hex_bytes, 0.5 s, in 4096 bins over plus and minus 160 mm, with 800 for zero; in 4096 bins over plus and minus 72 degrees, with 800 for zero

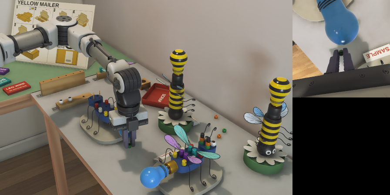R -52 678 858, 0 100 -1, 93 0 38, 12. Base. Camera 1493, 0 51 86, 100 0 0

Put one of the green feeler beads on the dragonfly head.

BDA73F390806809524FF7800800800
